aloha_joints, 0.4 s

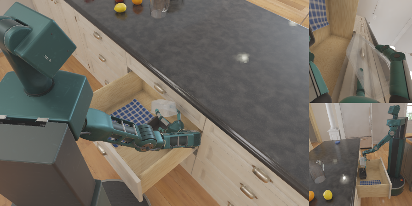R joints 67 36 33 48 -95 -102, 445 -279 275, 82 57 3, 12 -22 97, 129, tips 0 -116 132, 45 26 156, -45 26 156. Torso joints 540. Camera -338 -303 1295, 64 6 -77, 9 -100 -1
[1.164, 0.631, 0.583, 0.834, -1.650, -1.777, 0.88, 0.000, -0.116, 0.132, 0.045, 0.026, 0.156, -0.045, 0.026, 0.156, 0.540]

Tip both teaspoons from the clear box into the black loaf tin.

[1.147, 0.606, 0.644, 0.782, -1.633, -1.748, 0.77, 0.000, -0.116, 0.132, 0.025, 0.014, 0.153, -0.025, 0.014, 0.153, 0.540]
